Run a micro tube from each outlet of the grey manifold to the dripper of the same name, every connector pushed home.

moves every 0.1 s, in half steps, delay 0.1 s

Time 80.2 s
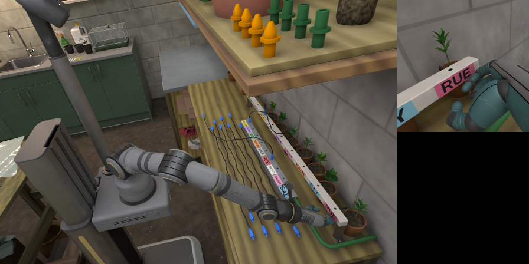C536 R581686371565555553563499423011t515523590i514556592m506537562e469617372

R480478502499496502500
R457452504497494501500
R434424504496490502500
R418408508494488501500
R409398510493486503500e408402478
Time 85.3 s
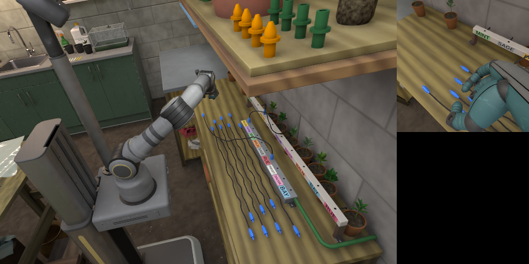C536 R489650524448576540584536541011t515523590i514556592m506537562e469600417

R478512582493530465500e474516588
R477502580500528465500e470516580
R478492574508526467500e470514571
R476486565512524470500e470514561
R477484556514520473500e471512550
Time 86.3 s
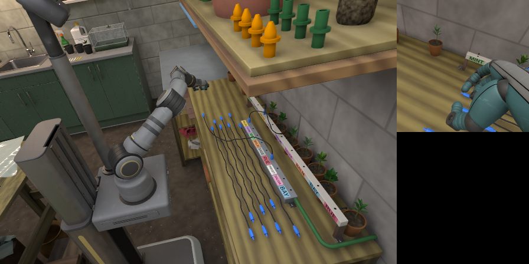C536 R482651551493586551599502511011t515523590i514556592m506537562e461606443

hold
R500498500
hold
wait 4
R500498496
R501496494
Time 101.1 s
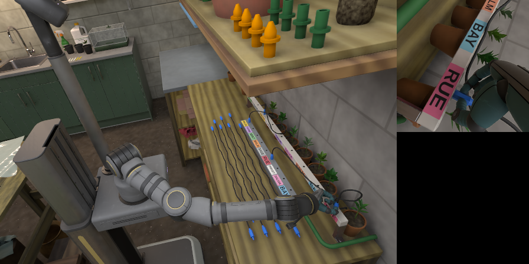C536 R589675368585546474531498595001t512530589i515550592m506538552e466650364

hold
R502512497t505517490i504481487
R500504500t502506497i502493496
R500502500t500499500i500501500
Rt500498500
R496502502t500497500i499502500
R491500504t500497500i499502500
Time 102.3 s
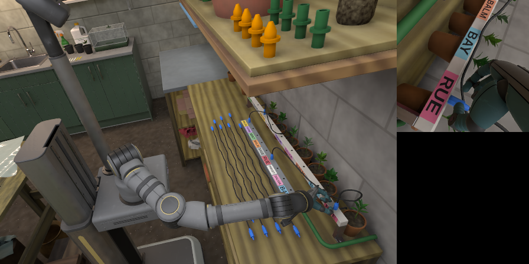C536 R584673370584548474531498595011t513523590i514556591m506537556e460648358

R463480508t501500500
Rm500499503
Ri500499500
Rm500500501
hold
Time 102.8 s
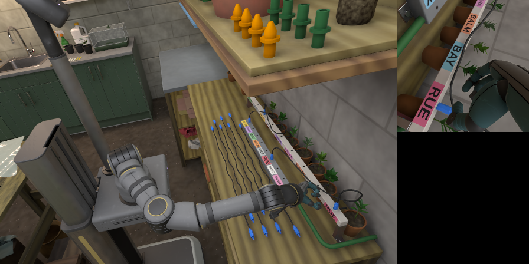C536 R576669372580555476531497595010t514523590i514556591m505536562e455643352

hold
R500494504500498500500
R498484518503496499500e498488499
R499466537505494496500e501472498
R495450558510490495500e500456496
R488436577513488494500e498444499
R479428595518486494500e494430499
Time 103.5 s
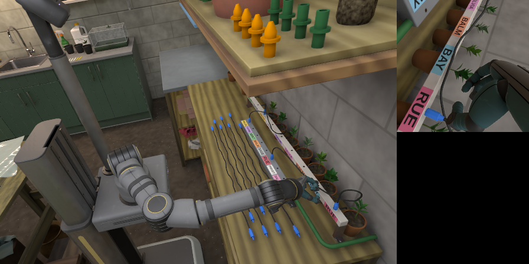C536 R576664376581555479528495596010t514523590i514556591m505537562e455639352

R468430605520488498500e490418501
R459438609524490503500e487406506
R451456603526496511500e484396514
R444478588526506518500e479388522
R438500563524518526500e472384530
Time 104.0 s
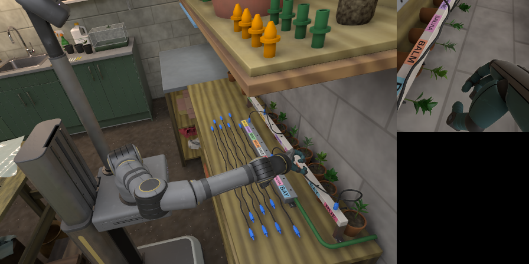C536 R570651397583556493521481596010t514523590i514556591m505537562e453623353

R435524533521530531500e466384540
R431544498517544537500e462386550
R427558462514556539500e459390559
R422566429508568540500e455396566
R414566400503576537500
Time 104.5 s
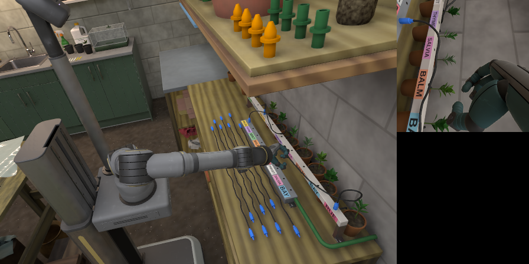C536 R557656403567573487545474586010t514523590i514556591m505537562e447600361

R406564379497582536500e454416575
R399556370495582532500e458426575
R395544372492580528500e461436575
R398532383493574524500e465448568
R406522400493564519500
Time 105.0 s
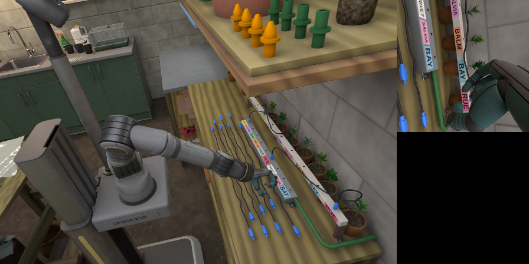C536 R537669381534585459586489550010t514523590i514556591m505537562e438584374

R422514421493550515500
R444508447495536509500
R467504470497520505500
hold
hold
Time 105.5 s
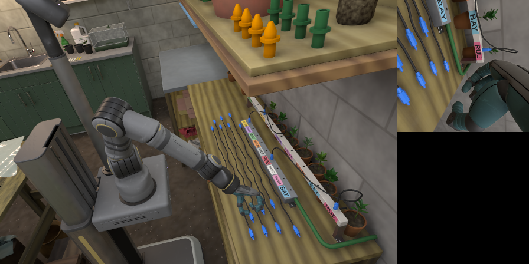C536 R521672365511585448598499518010t514523590i514556591m505537562e433578383

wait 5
R503500499
hold
hold
hold
R502488501
R500484500499502502500
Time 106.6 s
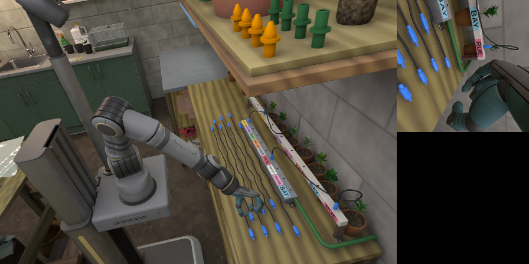C536 R521672365509585448598500517010t514523590i514556591m505537562e433578383

R500514500
R500556500e526532443
R501584498502500501500e536552414
R503590499
R502580501
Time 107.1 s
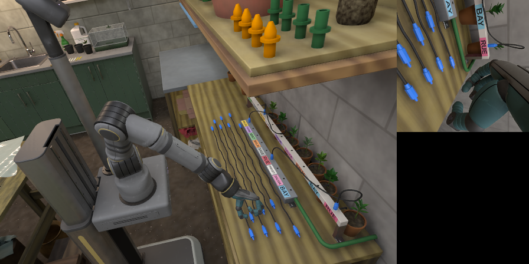C536 R520677364508585447599501516010t514523590i514556591m505537562e436581378

R501566503
R501544503
hold
hold
R500502500
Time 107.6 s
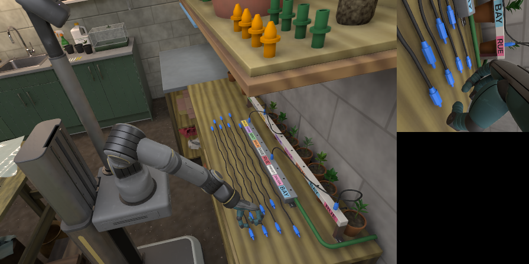C536 R521690365508585448599501517010t514523590i514556591m505537562e442589368

hold
hold
R500524500
R498548499499498497500
R500560500e523554455
R500556500e520552460
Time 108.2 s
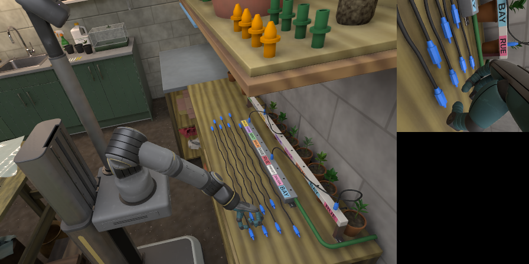C536 R520693365509585448599500517010t514523590i514556591m505537562e443592366

R500538500500500500500e512536472
Re507518488
hold
hold
hold
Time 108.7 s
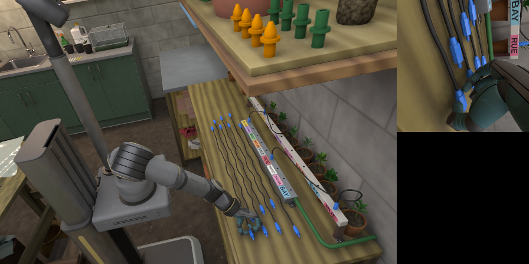C536 R520700365509585448598500517010t514523590i514556591m505537562e445598361

R501500498t500502500i500497500
R503500499t501504500i501495500
hold
R503500499t500503500i500495500
Rt500502500i500495500
Rt500498500
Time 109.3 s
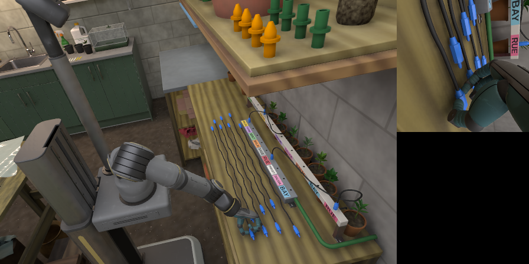C536 R521700364509585448598500517004t515527590i515550592m505537562e446599361

Rt500504497i501494496m500500499
R500498500t502513493i503488492m500500497
R500484500503502499500t503519489i504484488
R500468500507504497500m500500497
R503454502515510491500t502521489i504482488m500500497
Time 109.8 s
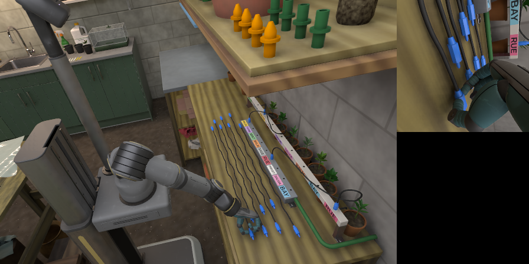C536 R521699364509585448599499517003t515526590i515548591m505537559e445598361

R509448505526518485500
R514450511532522482500t501520488m500500497e464484494
R522452518536524480500
R527458521537524478500
R529462525539524479500t502520487i504481486m500500498
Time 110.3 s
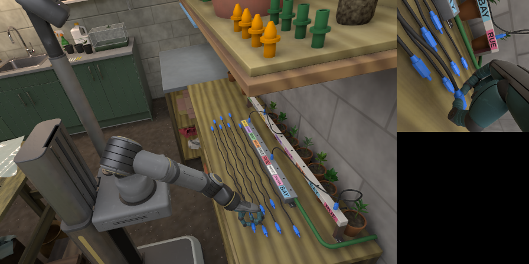C536 R523690367513592463599487503003t515527591i515549592m505537555e439594362

R533468527539524479500
R533470530539524479500
R535474531537526478500m500501499
R534476533537526478500e500536469
R536480534537526478500e504542467
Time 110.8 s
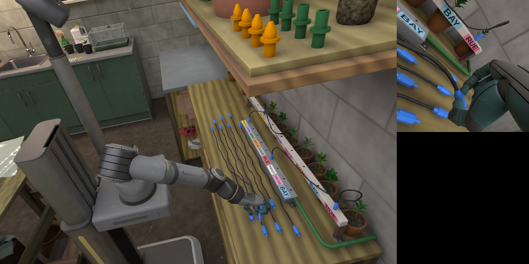C536 R530684373523596485595474481003t515527591i516549592m505537553e437596359

R536480534539524479500e507546469
R537482532539524479500
R536484534539524479500
R537488535537524478500
R536490536537524478500
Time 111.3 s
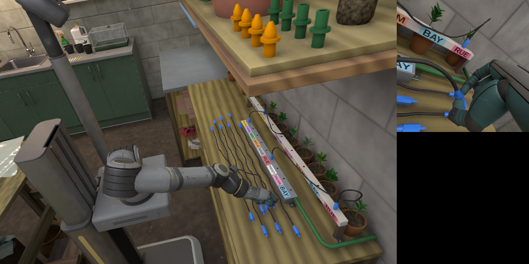C536 R537680380536593505585469458003t515527591i516549592m505538553e438604353

R536492536537526478500
R536494536539526479500
R538498537539524479500e531570488
R538502537537524478500
R538506537537524478500
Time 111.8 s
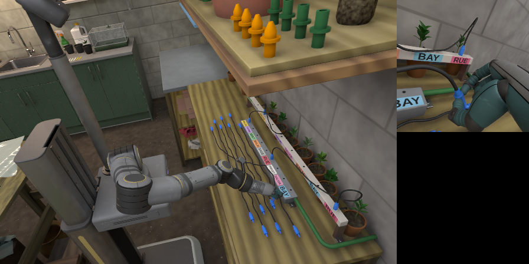C536 R545679388552583520571471436003t515527591i516549592m505538553e444616350

R538508537537526478500
R539510536537526478500
R540512534537526478500
R540514534539524479500
R541516532539524479500
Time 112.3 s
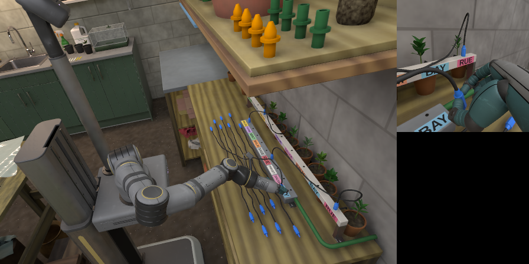C536 R554680395568568529554480419003t515527591i516549592m505538553e452630350

R542516531539524479500e535572526
R542518531536524480500e537574535
R543518529533524480500
R540518527529520483500
R528514519519514488500
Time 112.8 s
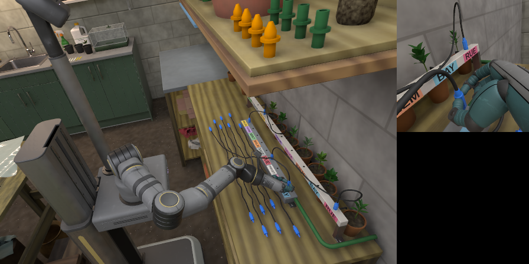C536 R563682401581549531538495408003t515527591i516549592m505538553e459644356

hold
hold
hold
hold
hold
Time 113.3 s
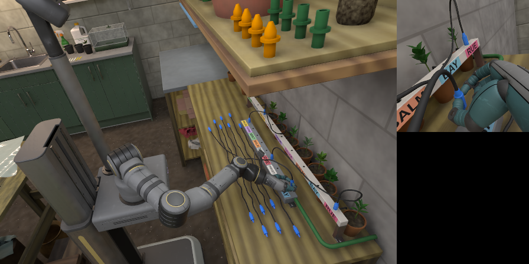C536 R566684403585544530534499406003t515527591i516549592m505538553e462648360

hold
R500506500496500510500
R498514499494498517500
R498518499494498517500
R498516499
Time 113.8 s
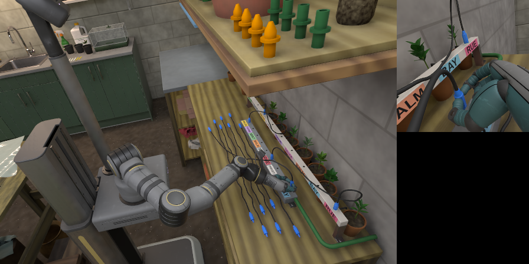C536 R566685403582549530534500406003t515527591i516549592m505538553e463647360

R500516500499500506500
R500516500
R500520500
R500522500
hold
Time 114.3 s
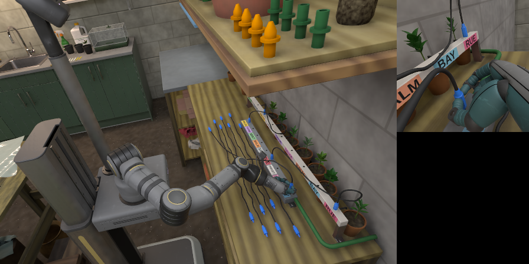C536 R565688403580552529534500406003t516527591i516549592m505538553e463647360

R502516501
hold
hold
hold
R501512503497500501500
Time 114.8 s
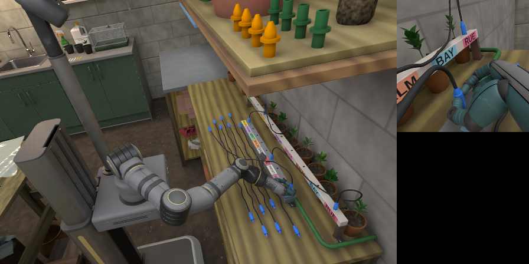C536 R565690403580552529534500406003t517527591i516549592m505538553e463648361

R502516504496500500500t501523483i505479483
R501520506494500499500t501524482i505478482
R501524506
R500526507496500500500
R503522507496500500500
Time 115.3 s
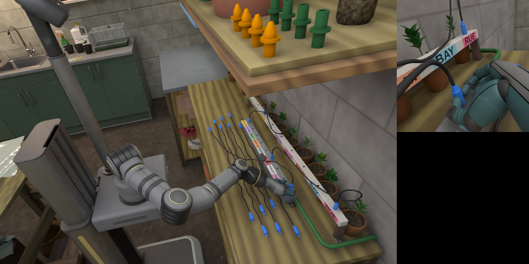C536 R565691403581552527534496406003t518528591i515549592m505538553e464648361

R503520507
R503518507
R501518506
hold
hold
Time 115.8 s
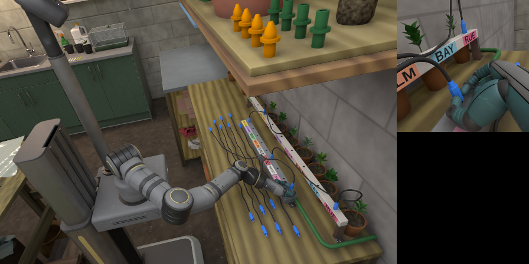C536 R565693403581552526534494406002t519528591i515549592m505538553e465649362

hold
hold
hold
hold
Rt500523483i505477481
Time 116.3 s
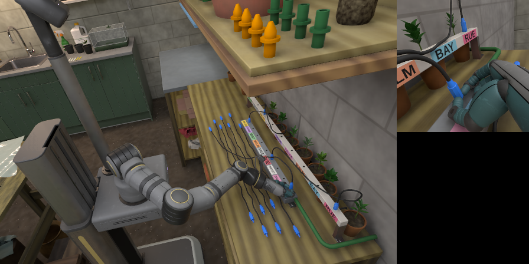C536 R565693403581552526534494406002t516529590i515549592m505538554e465649362

hold
hold
R503510502500500500500
hold
hold
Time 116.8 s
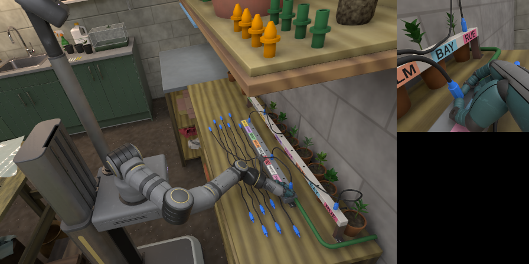C536 R565693404581552526534494406001t515529590i516548592m505538553e465649363

hold
R503506499e495510497
R502502497
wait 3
R502500497t501518488i504482487
R502498497t500507497i501493497
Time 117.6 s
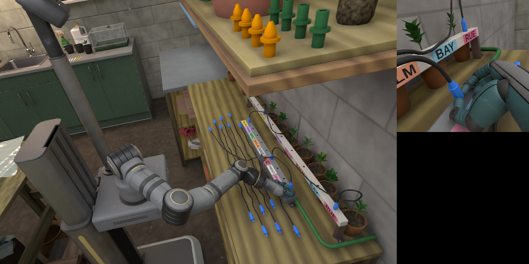C536 R565693404581553526534494406001t515529590i516548592m505538553e464650362

Rt500499500i500501500
R502496497t500499500
R501492498t500498500i500502500
R501486498t500498500i500503500
R499480497t500495500i499506500m500500502
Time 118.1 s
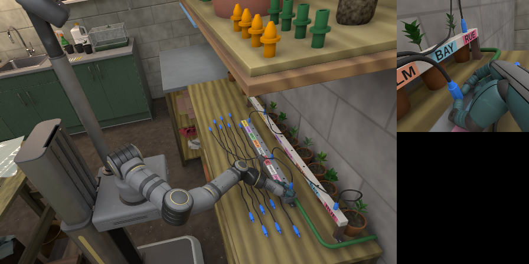C536 R565693403581552526534494406004t515527591i515550592m505538553e464650362

R499478497t500493500i499507500m500499505
R498484499m500500505
Rt500499500m500500505
R500496500m500500504
Rt500502500m500499504
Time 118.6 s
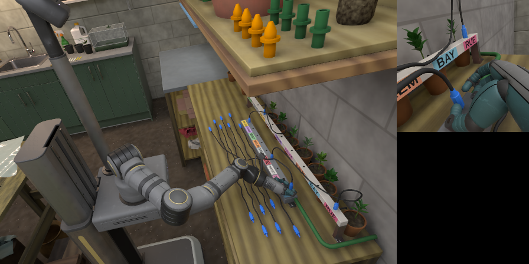C536 R565689403581552526534494406015t514520591i514557592m505537558e464648361

hold
hold
R504488505496500500500t500505500i500494500
R509478508492500498500
R509474508492500498500i501494500
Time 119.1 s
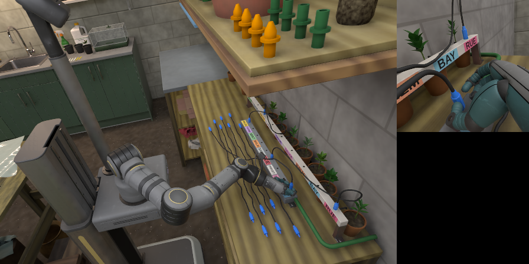C536 R565688403581552526534493406009t514524591i514555592m505536562e464648361

R507480507t500499500i501494499
Rt500497500i501494500
Rt500496500i501494500
Ri500495500
Rt500501500i500499499
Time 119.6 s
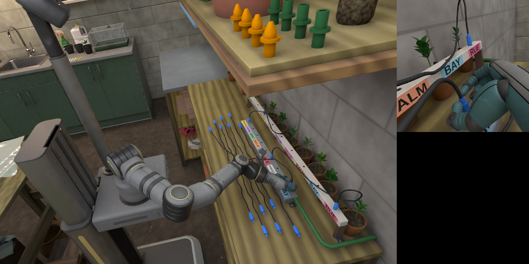C536 R567685404582552524534490406006t514523591i516546592m505536562e465646362

Rt501505498i501497497m500500499
Rt501509497i501494496m500500497
R501504498t501510496i501492495
R499510497t501507498i501494498m500500497
R499516494i500494498m500500497
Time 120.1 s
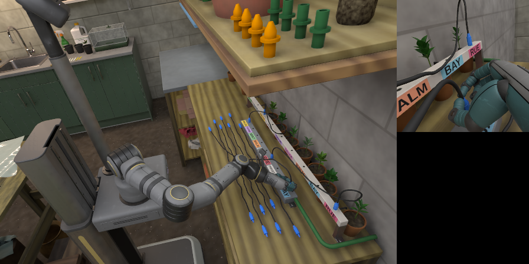C536 R567686404582552524534490407000t515528589i518542590m505536560e465646362

R499522494t501507498
R500528496t501509497i500493496m500500497
R502532497499502502500i500492496
R503532499m500500497
R504534500
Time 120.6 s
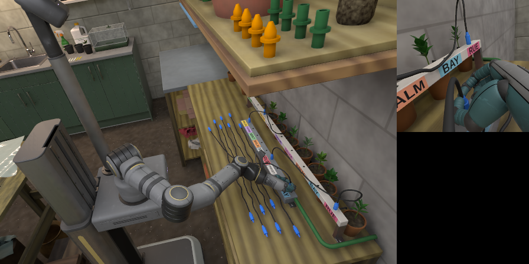C536 R566687404582552524534490406000t516528588i517542589m505536556e465646362

Rm500501498
hold
hold
R507528497
R510528495
